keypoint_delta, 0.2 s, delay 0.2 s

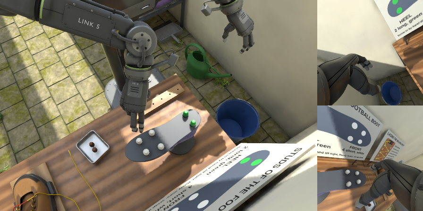R -62 551 250, 0 100 0, -21 0 -98, 81, tips 12 -11 103, 20 89 104, 6 89 106, -8 34 55, -18 33 50. L 226 578 501, 0 100 0, -76 0 65, 53, tips 13 -7 104, 20 -72 106, 5 -72 105, -8 -34 55, -18 -33 50. Base. Camera 864, -3 90 44, 100 4 0

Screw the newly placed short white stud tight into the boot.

done
